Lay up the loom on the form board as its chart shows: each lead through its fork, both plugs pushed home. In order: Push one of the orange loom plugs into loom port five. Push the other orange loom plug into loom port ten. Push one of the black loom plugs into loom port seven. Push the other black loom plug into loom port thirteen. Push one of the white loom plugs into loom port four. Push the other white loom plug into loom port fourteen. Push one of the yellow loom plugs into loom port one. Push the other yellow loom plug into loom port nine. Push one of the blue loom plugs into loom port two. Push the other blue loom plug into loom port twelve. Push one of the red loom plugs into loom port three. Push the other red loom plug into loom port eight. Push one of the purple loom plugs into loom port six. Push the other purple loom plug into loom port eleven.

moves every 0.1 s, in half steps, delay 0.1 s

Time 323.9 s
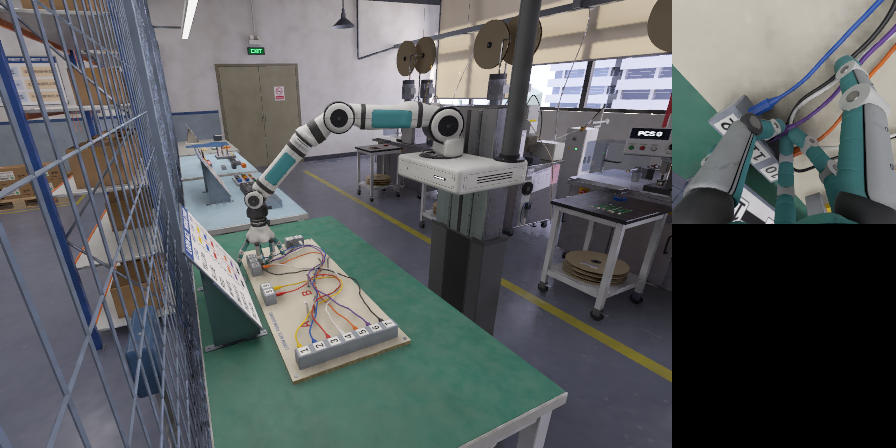C521 R420651554500600500550500413006t500489645i589471646m509508645r497509644l412471646e497521556

hold
Rt500504495m502503499r497505500
Rt500490498m504506500r496506500
Rm504506500r496506500
Rt500490498m504506500r495505500
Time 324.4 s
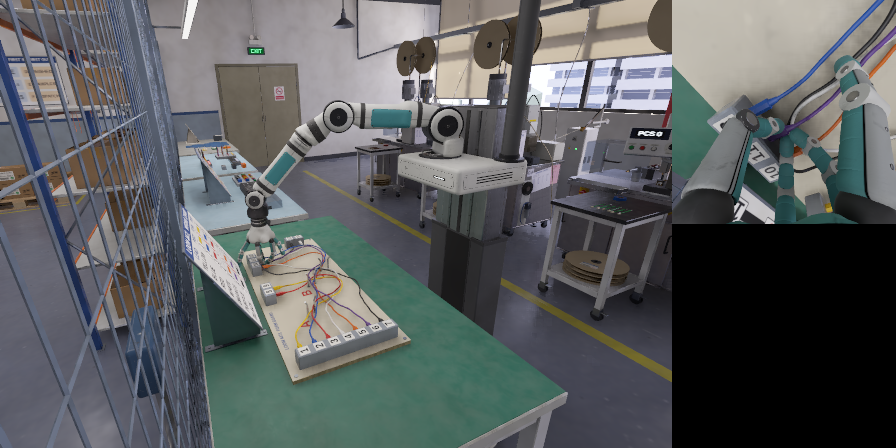C521 R420651554500600500550500413013t500485643i589471646m511511644r496512643l412471646e497520556

Rt500494501m504506499r494505500
Rt500500502m503505500r493504500
Rt500502503r492503500
Rt500503502r489504502
R501496498r486506504
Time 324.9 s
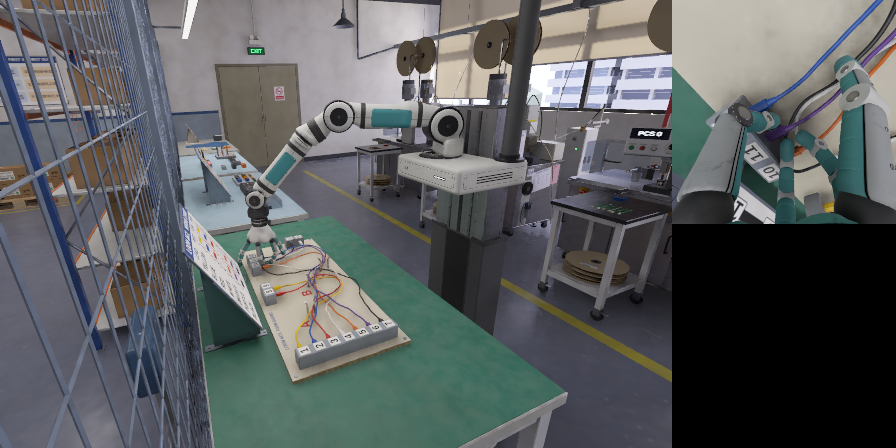C521 R421651554500600500550500413023t500479645i589471646m515517644r495514640l412471646e497520556

Rt500501500r484508507
Rr485507506
Rr487505506
hold
Rr489504505
R497476495
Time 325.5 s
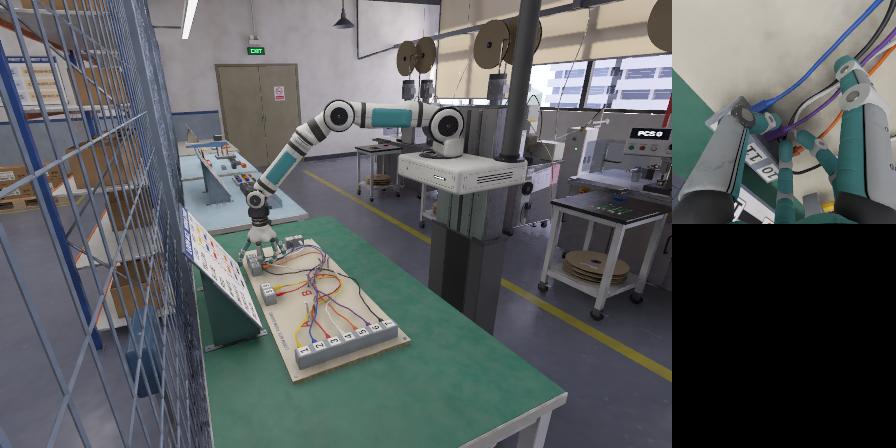C521 R421650554500600500550500413025t500480645i589471646m516518644r491516643l412471646e497520556

R499448496r490504505
R514428496500498500500
R539422495500494500500r503499500
R565434493500490500500t500499501m499500501r507496499
R587454490500486500500t500498501m498500502
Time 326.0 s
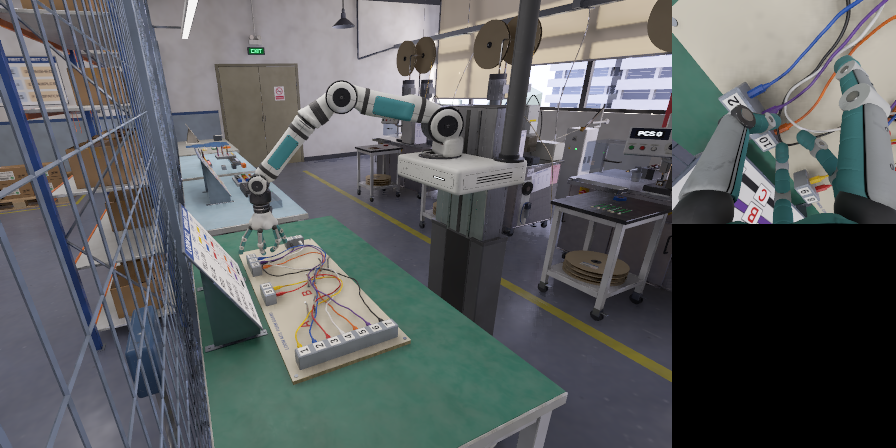C521 R426635552499600500553500415030t500480645i589471646m516518644r483520647l412471646e500505556

R600472487501484498500r504496500
R603478486501484498500
R603482486501484498500t500499501
R602482488501482498500r501499500
R604482488499482497500
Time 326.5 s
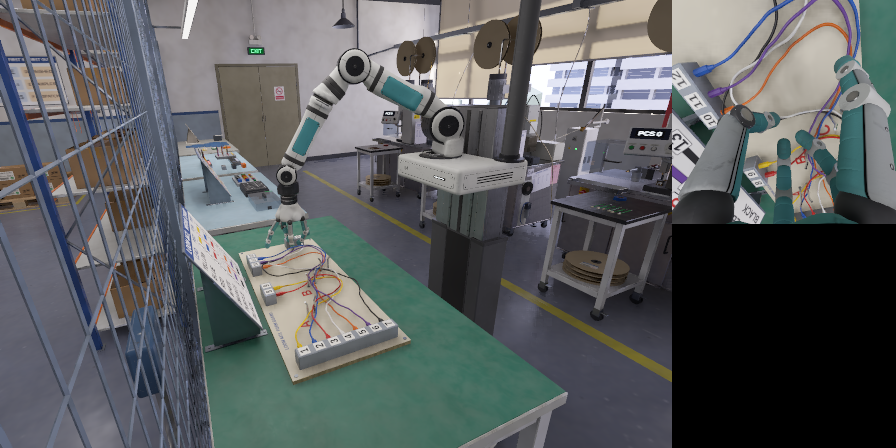C521 R453629549500600501565501424026t500478646i589471646m514518646r489515647l412471646e510483553

R605480487498484499500
R603482486500484500500
R602482488501482498500
R602482488501482498500
R603482486500484500500
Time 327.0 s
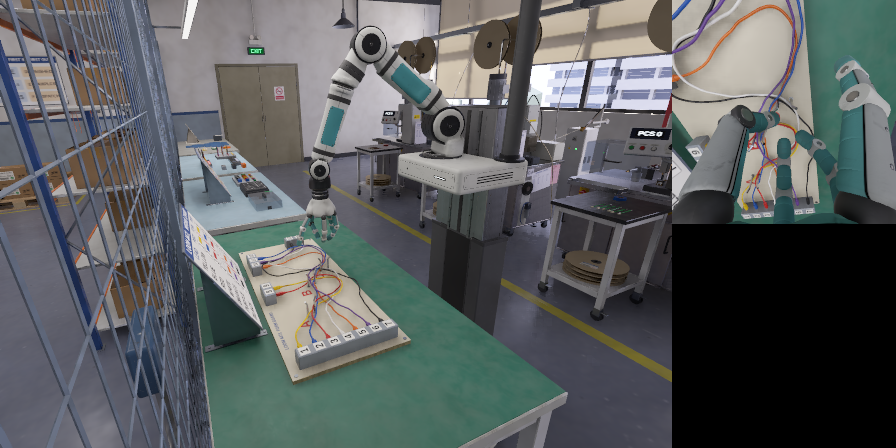C521 R481624545500600500577500436026t500478647i589471646m514518646r489515647l412471646e521469551

R604482488498484499500
R602482488499484497500
R591484491501486498500
R576486490501488498500
R548492494500492500500
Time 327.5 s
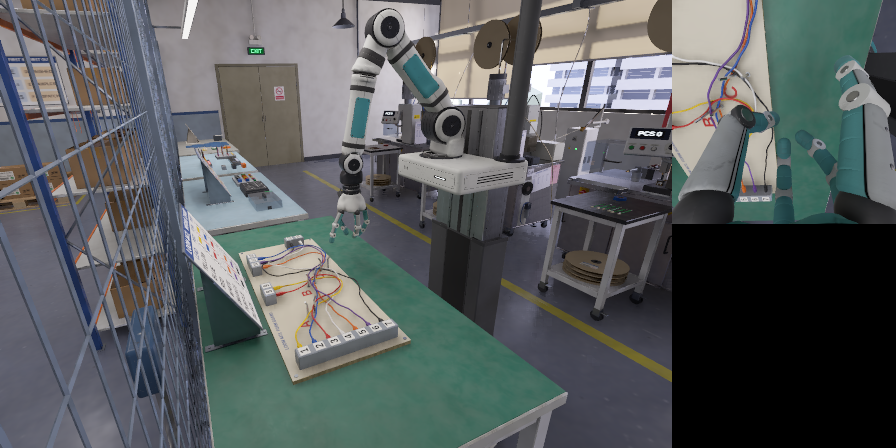C521 R507619541500600500585500447026t500478647i589471646m514518646r489515647l412471646e533459548

R519498500
hold
R499498502499500497500
hold
R501498503
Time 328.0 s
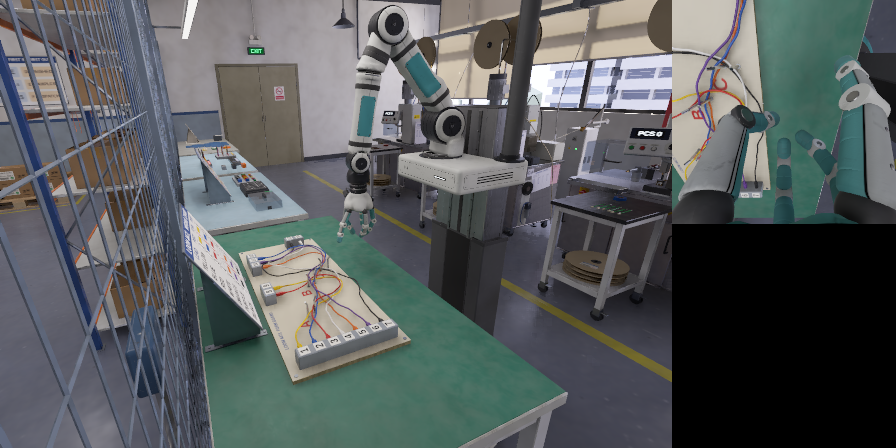C521 R511619541500600500586500450026t500478647i589471646m514518646r489515647l412471646e536457547

hold
hold
hold
hold
hold
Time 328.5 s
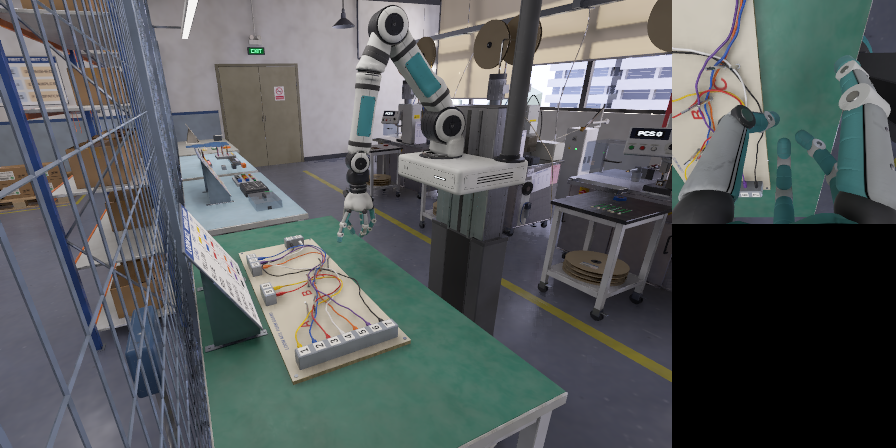C521 R511619541500600500586500450026t500478647i589471646m514518646r489515647l412471646e536457547

hold
hold
hold
hold
hold
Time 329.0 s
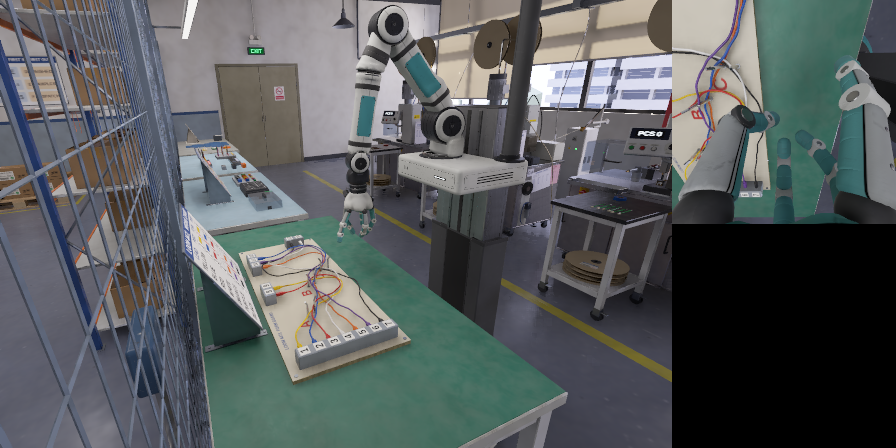C521 R511619541500600500586500450026t500478647i589471646m514518646r489515647l412471646e536457547

done
